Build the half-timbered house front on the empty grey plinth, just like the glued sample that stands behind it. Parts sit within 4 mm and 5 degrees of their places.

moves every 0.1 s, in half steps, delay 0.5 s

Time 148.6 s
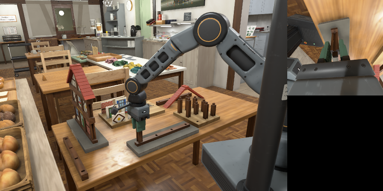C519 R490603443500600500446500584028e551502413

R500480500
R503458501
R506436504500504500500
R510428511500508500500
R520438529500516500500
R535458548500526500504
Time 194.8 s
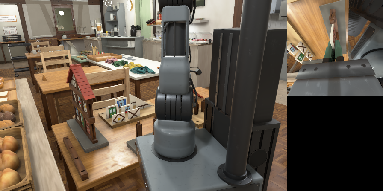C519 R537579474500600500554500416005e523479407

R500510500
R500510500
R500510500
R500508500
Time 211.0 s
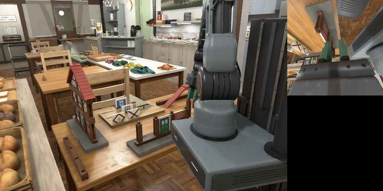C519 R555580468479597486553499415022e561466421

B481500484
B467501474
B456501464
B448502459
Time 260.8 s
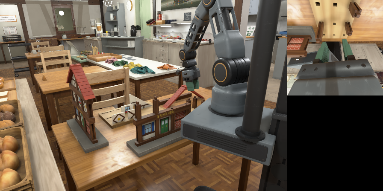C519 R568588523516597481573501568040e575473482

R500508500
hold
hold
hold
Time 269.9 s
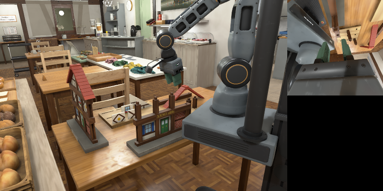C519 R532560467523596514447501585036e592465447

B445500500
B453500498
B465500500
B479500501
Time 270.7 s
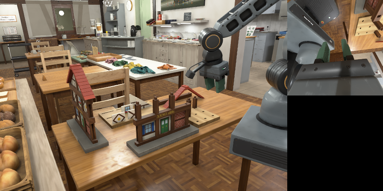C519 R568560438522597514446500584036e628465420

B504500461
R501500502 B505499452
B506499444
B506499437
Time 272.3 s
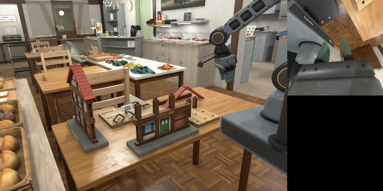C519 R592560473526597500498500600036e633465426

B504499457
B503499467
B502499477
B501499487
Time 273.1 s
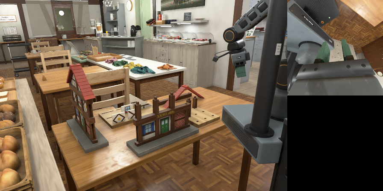C519 R614560489525597491533500594036e636465431

R500500500 B509500538
B511500546
R498500501 B514500553
B516500561
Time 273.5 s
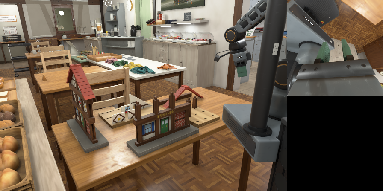C519 R615560490524597491535500594036e636465432

B517501569
B518501575
R499500498 B520501579
B521501584
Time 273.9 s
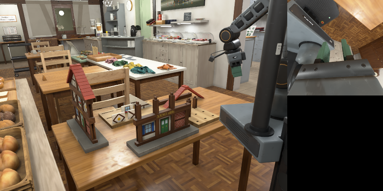C519 R608560492525597493525500597036e635465435

B521502588
B522502590
B522502588
B522502587
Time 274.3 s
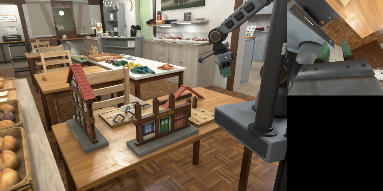C519 R594560492526597498507500600036e631465442

B522502585
B521502583
B520502578
B518502572
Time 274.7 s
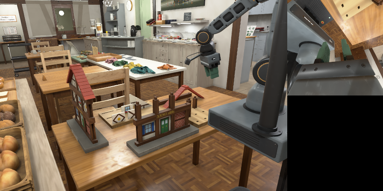C519 R577560490526597504483500599036e625465450

B517501567
B516501560
B514501551
B511501543
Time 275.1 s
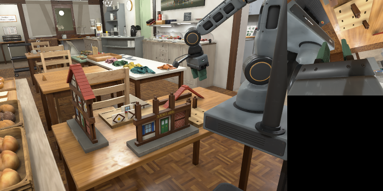C519 R561560483524597510460500591036e617465456

B509501534
B507501524
R501500502 B504501514
B501501505
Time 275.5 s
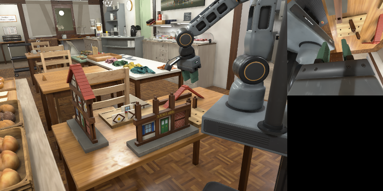C519 R549560475522597515442500582036e610465459

hold
hold
hold
R505506515500510500500 B500500500
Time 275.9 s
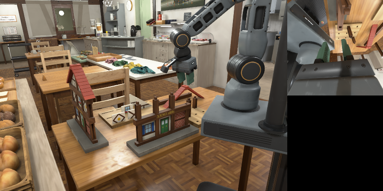C519 R544560469520597517434500575036e605465460

R509516535500522500504
R514526556500536500500
R519532572500548500500
R525538582500556500500
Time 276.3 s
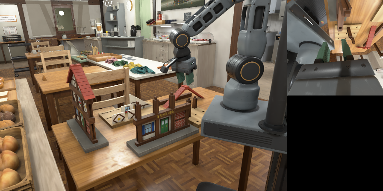C519 R543560469520597517433500574036e605465460

R526540586500558500500
R528540586502558499500
R530538585502558499500
R532540584503558501500
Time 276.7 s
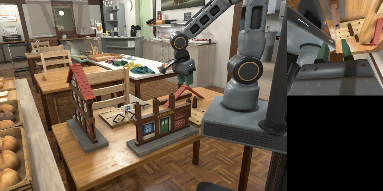C519 R546564477523597513449500586036e603465460

R534540584503558501500
R535538581502558499500
R538540582502558499500
R539540582502558499500
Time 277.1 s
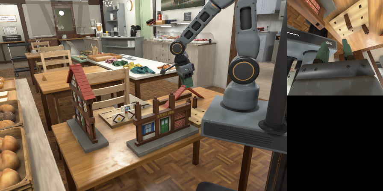C519 R551573495526596502489501599040e594466464

R539540582500558500500
R541540579500558500500
R543542579502558499500
R539544567502548499500
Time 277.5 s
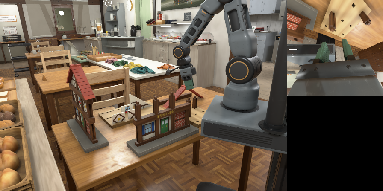C519 R559581513525597491532501595040e586468475

R529544551502536499500
R516534529502522499500
R506522513502510499500
R501512504
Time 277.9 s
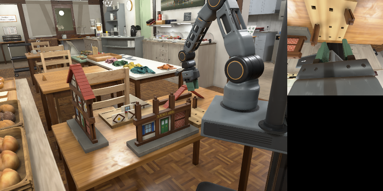C519 R568590530518596481569501572040e583474491

R501506502
hold
hold
R500518500
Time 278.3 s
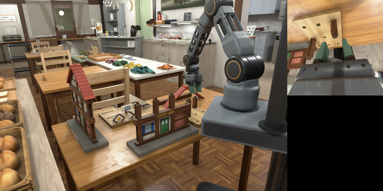C519 R573598539514596478584500554040e584480503

R499534498
R500544500500502500500
R500542500
R500536500
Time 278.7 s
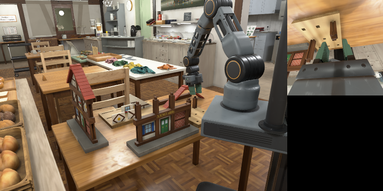C519 R573599540514597478584500554040e584481505

R498528501500500500460
R500518500
R500510500
R500504500
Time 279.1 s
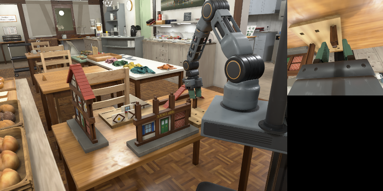C519 R573607539514597478585500553040e583485508

hold
R500500500
hold
hold
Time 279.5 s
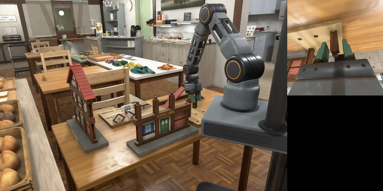C519 R573612539514596478585500553040e581489512

hold
R500482500
R500460500
R500430500
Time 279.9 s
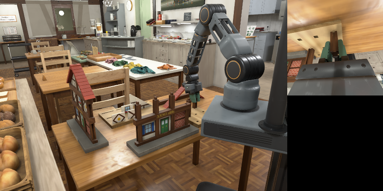C519 R573612539514597478585500553020e581489513

R501408497
R501392496500498500500
R498392494500496500500
R494408481498486501500
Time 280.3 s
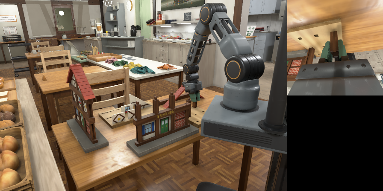C519 R573610540514597478585500553020e581488512

R487428466497474499500
R478450446499460498500
R472468433500450500500
R469480426498444501500
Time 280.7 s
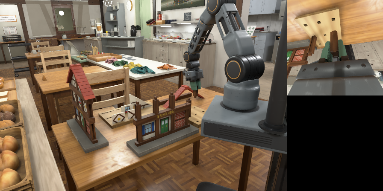C519 R573590539514597479584500554020e586478500

R469486424498442501500
R468488422500442500500
R468488422500442500500
R467488425498442501500
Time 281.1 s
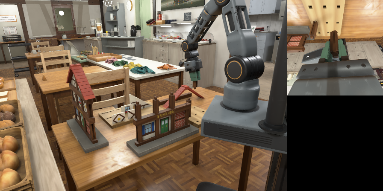C519 R570576530519597482569500572020e589470485

R467488425498440501500
R467488425498442501500
R467488425498442501500
R464490423498442501500
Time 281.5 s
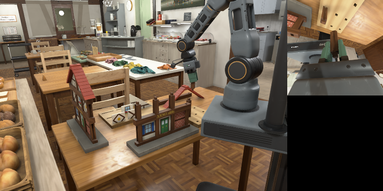C519 R563572514525597492533499594020e592467472

R465494425498442501500
R471508436498450501500
R477522451498462501500
R486526469500478500500
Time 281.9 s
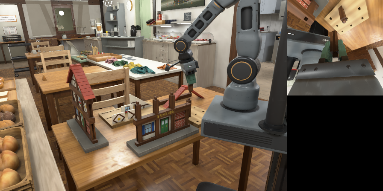C519 R556569498526597503490500600020e597466463

R492520488500492500500
R497514497498498501500
hold
R500502500
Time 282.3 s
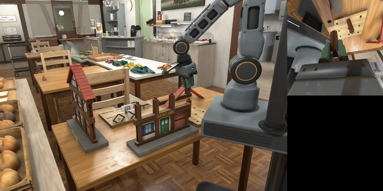C519 R550570483523597512452500588020e601465460

hold
hold
R500502500
R498506501
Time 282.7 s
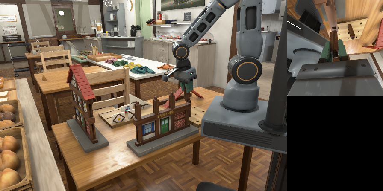C519 R548573480522597513446501584020e597466461

R498510501
R501512502
R501510502
R500510500
R500510500
R502510499
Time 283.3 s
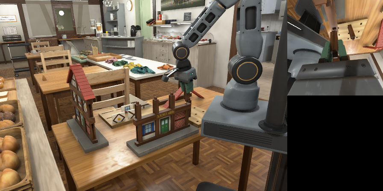C519 R548574480522597513446501584020e596466461

R500510500
R500510500
R500510500
R500510500
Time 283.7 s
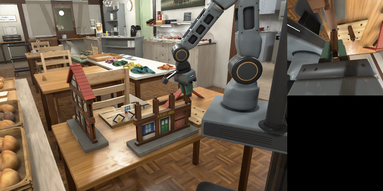C519 R548577481522597513447501584020e594466462

R500508500
hold
hold
R500502500500500500516
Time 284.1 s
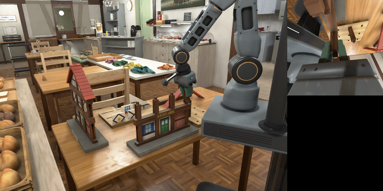C519 R548579481522597513446501584020e592466462

R500500500
hold
hold
hold
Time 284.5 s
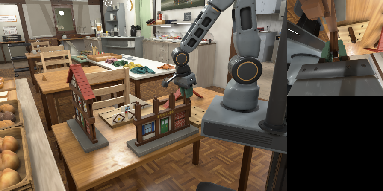C519 R548580481522597513446501584020e590466462

hold
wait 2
R500480500
R500456500
R502426499
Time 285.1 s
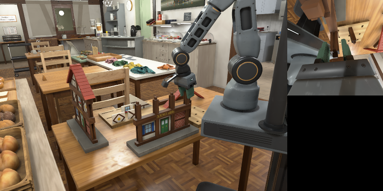C519 R548580481522597513446501584036e590466462

R500406500
R492408502
R483426506500500500500
R463460510499500503500
R442494515497500503490
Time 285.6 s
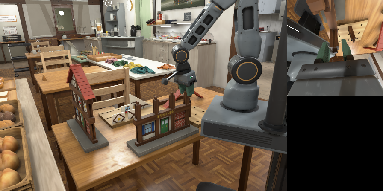C519 R548576481522597513446500584036e595466462

R416530521496500506500
R399552525496500508500
R390562525496500508500
R389564526494500508500
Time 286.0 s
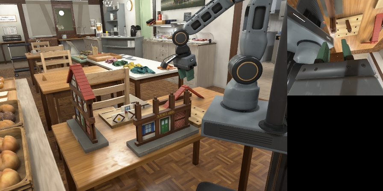C519 R546557481521597513446500584036e607466459

R387566527495500510500
R387566529495500510500
R387564529495500510500
R387564527495500510500
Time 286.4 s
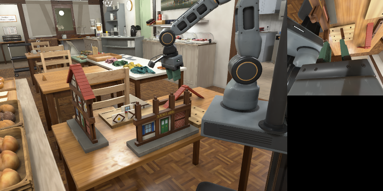C519 R530561485518598511446501584026e591466463

R387564527497500509500
R387564527497500509500
R387566527495500510500
R389566526495500510500
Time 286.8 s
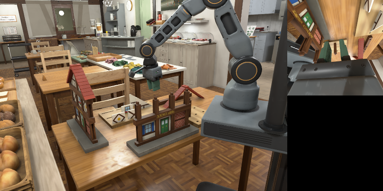C519 R506575490513599507447501584026e566474470

R409562524497500509500
R428558517497500509500
R457544510
R480528504
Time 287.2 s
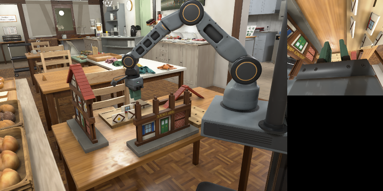C519 R482589496507600503447501585026e546490476

R494514502
R498508501
hold
hold
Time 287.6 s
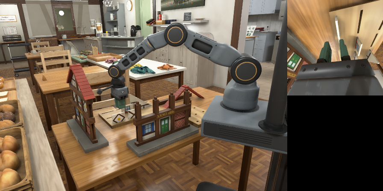C519 R463602501501600500447501585026e533510480

hold
R501520502
R503540501
R500546500
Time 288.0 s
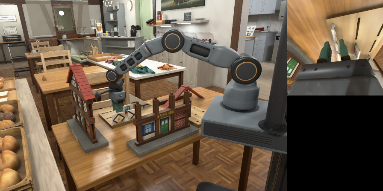C519 R460607501500600500446500584026e531515481

R500538500500500500474
R500526500
R500516500
hold
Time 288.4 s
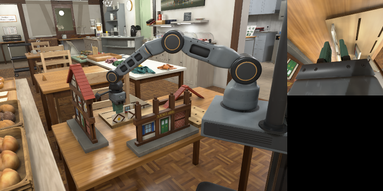C519 R460609501500600500447500584026e531516481

hold
hold
hold
hold
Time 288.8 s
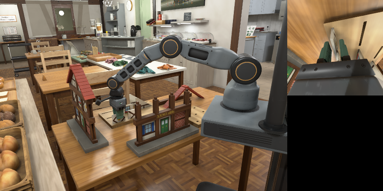C519 R460617501500600500447500584026e529521481

hold
R500482500
R500458500
R502430499
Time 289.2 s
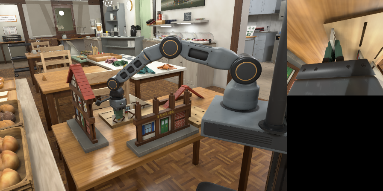C519 R460617501500600500447500584006e529521481

R506412498
R519408494
R534410489
R558422479
R577434473
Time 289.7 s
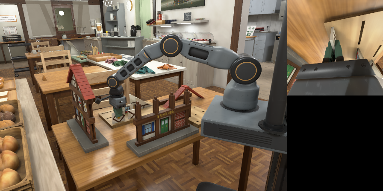C519 R460613501500600500447500584005e530518481

R594440467
R601440463
R603440462
R605440461
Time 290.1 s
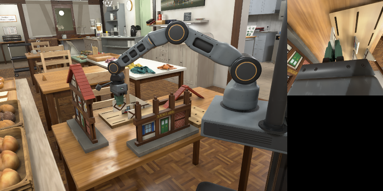C519 R464594500500600500447500585005e537504479

R603442462
R603442462
R606442463
R606440463
